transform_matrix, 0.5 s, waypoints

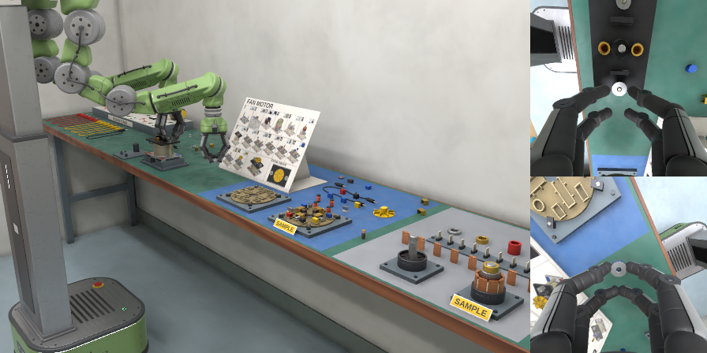R 410 -423 109, -1 0 -100, -86 50 1, 17, tips 19 -16 147, 18 17 147, -18 6 143, -18 -6 143. L 415 -113 135, 0 0 -100, 100 1 0, 24, tips 18 20 147, 18 -20 146, -18 -17 146, -18 16 146. Base. Camera -642 -2010 641, 60 74 -30, 78 -63 -2
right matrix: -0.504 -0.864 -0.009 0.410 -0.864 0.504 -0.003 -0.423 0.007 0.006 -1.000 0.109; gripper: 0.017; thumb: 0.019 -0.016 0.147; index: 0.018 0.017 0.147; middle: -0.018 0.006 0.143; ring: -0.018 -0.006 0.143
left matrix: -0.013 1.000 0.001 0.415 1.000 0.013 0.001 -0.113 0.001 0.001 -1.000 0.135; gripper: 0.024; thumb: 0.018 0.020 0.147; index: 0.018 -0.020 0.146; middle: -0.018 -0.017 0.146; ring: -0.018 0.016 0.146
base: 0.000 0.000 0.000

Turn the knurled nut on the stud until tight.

right matrix: -0.504 -0.864 -0.009 0.409 -0.864 0.504 -0.003 -0.424 0.007 0.006 -1.000 0.110; gripper: 0.003; thumb: 0.019 -0.004 0.142; index: 0.018 -0.002 0.140; middle: -0.018 0.000 0.140; ring: -0.018 -0.001 0.140
left matrix: -0.761 0.648 -0.005 0.429 0.648 0.761 0.003 -0.105 0.006 -0.001 -1.000 0.137; gripper: 0.015; thumb: 0.018 0.015 0.147; index: 0.018 -0.015 0.147; middle: -0.018 -0.015 0.146; ring: -0.018 0.015 0.146
